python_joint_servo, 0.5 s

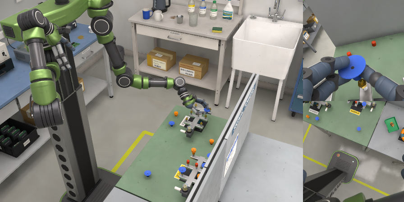R joints 47 81 143 -27 94 -6, 234 -231 1605, 32 22 -92, 47 -88 -5, 126, tips 0 -75 146, 12 74 147, -12 74 147. L joints 31 8 76 53 -67 9, 645 414 990, 88 17 -45, -1 -92 -39, 10, tips 0 16 145, 12 -14 145, -12 -9 147. Torso joints 812. Base. Camera 1125 -1133 2285, -39 70 -61, 88 47 -3
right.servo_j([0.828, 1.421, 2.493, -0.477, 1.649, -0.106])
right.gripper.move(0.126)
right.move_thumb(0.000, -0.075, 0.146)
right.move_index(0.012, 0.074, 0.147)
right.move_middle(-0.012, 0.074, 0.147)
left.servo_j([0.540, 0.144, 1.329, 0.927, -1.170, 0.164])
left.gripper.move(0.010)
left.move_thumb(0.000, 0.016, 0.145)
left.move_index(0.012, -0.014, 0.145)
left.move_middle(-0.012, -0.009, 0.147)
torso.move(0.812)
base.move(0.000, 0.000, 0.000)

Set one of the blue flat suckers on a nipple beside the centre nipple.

left.servo_j([0.547, 0.128, 1.260, 1.018, -1.081, 0.000])
left.gripper.move(0.000)
left.move_thumb(0.000, 0.012, 0.143)
left.move_middle(-0.012, -0.002, 0.144)
